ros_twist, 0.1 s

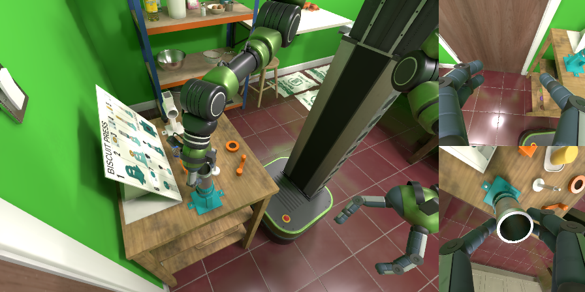R 608 9 180, -16 -11 -98, -82 -54 19, 41, tips 0 -29 145, 12 29 147, -12 29 147. L 437 355 243, 81 -9 -57, -11 -99 0, 82, tips 0 50 146, 12 -49 147, -12 -49 147. Base. Camera 743 302 662, -36 -55 -76, -85 53 1

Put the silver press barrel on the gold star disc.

right_twist: {linear: {x: 0.000, y: 0.000, z: 0.000}, angular: {x: -0.01, y: 0.03, z: 1.40}}
right_gripper: {position: 0.044}
right_thumb: {thumb_x: 0.000, thumb_y: -0.013, thumb_z: 0.000}
right_index: {index_x: 0.000, index_y: 0.011, index_z: 0.000}
right_middle: {middle_x: 0.000, middle_y: 0.010, middle_z: -0.001}
left_twist: {linear: {x: 0.000, y: 0.000, z: 0.000}, angular: {x: 0.00, y: 0.00, z: 0.00}}
left_gripper: {position: 0.082}
left_thumb: {thumb_x: 0.000, thumb_y: 0.000, thumb_z: 0.000}
left_index: {index_x: 0.000, index_y: 0.000, index_z: 0.000}
left_middle: {middle_x: 0.000, middle_y: 0.000, middle_z: 0.000}
cmd_vel: {linear: {x: 0.000, y: 0.000}, angular: {z: 0.00}}
